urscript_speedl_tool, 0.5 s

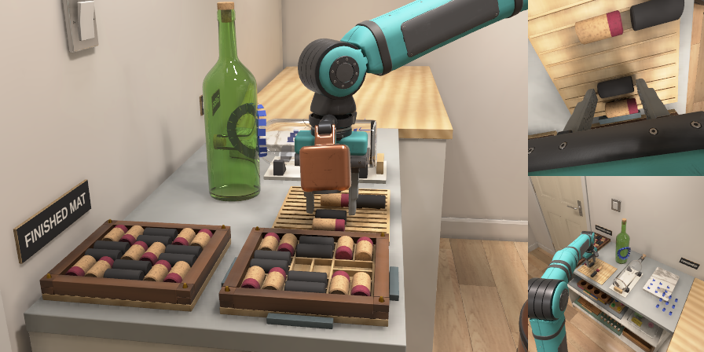R 98 365 931, 0 100 0, 98 0 -20, 57. Camera 405, -1 32 95, 100 3 0

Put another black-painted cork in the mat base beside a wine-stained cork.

speedl(in_tool([0.000, 0.000, 0.001, 0.00, 0.00, 0.00]), a=5)
rq_move(210)
